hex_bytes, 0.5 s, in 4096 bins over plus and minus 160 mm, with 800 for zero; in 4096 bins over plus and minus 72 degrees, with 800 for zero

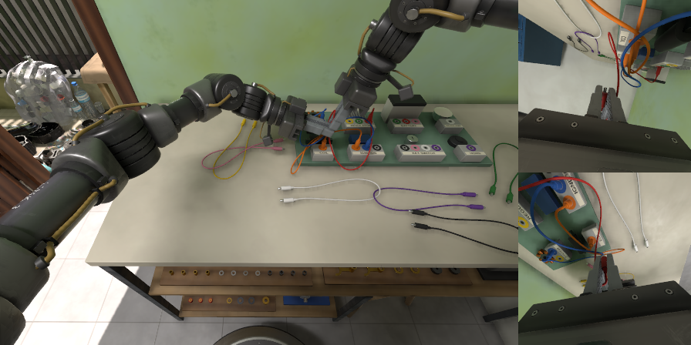R 184 375 472, -27 96 5, -18 0 -98, 11. L 173 398 474, 95 26 -17, 18 0 98, 11. Base. Camera 536, 0 77 64, 100 0 0

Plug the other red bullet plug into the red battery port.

82E7E77F7800800800FFF7FC8037C98077FF804C69800800800
